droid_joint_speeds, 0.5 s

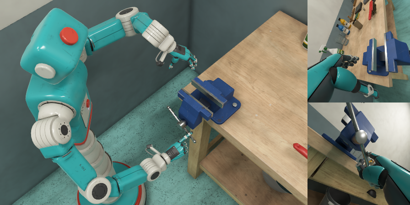R joints 28 30 -54 75 -152 -18 -155, 407 -36 858, 51 61 -61, 62 23 75, 0, tips 22 52 62, 19 90 69, 3 27 42, -6 25 39, -15 25 36. L joints 91 41 -60 105 62 -98 54, 396 117 1099, 0 0 -100, -100 0 0, 63, tips 10 8 81, 14 -69 82, 3 -70 83, -8 -70 80, -19 -69 68. Torso joints 391. Camera 385 -543 1909, -8 54 -84, 100 5 -6

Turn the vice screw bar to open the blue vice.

[-0.10, 0.05, -0.15, 0.46, -0.08, 0.07, -0.05, 1.00, 0.000, 0.000, 0.000, -0.005, -0.018, 0.008, 0.000, 0.000, 0.000, 0.000, 0.000, 0.000, 0.000, 0.000, 0.000, 0.00, 0.03, 0.02, 0.05, 0.02, -0.01, 0.02, 0.00, 0.000, 0.000, 0.000, 0.000, 0.000, 0.000, 0.000, 0.000, 0.000, 0.000, 0.000, 0.000, 0.000, 0.000, 0.000, 0.000]
